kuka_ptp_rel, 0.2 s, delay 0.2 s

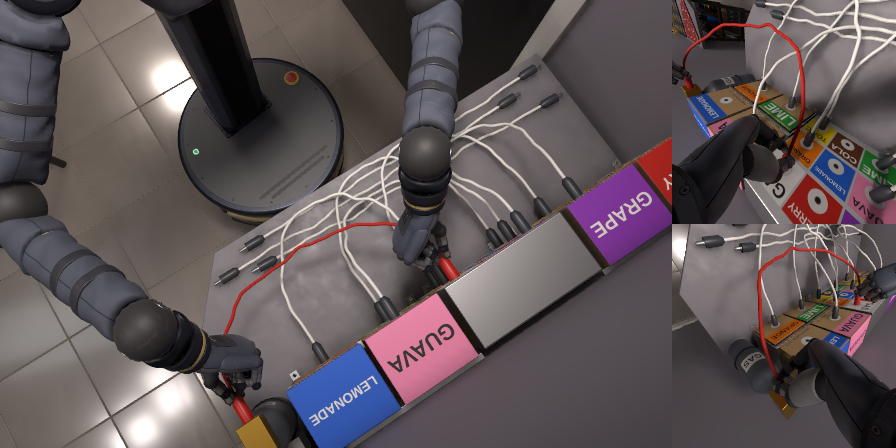R joints 36 49 -21 93 57 -76 -91, 608 -395 243, 63 -44 -64, 9 86 -50, 0, tips 18 39 124, 17 56 127, 6 44 65, -10 41 58, -22 41 53. L joints 53 5 -51 76 32 -74 -74, 652 -14 209, 74 25 -63, 13 86 50, 0, tips 18 -41 123, 17 -59 126, 7 -44 65, -10 -41 58, -21 -41 52. Torso joints 841. Camera 639 -228 1117, -15 13 -98, 64 77 0

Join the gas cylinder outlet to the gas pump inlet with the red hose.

R: PTP_REL {A1 -0.29, A2 -0.21, A3 -0.16, A4 -0.49, A5 -0.31, A6 0.71, A7 -0.16}
R: SET_middle({middle_x 0.0, middle_y 1.0, middle_z -0.7})
R: SET_little({little_x -0.3, little_y 0.8, little_z -1.2})
L: PTP_REL {A1 -0.36, A2 -0.21, A3 -0.27, A4 -0.29, A5 -0.56, A6 0.54, A7 0.34}
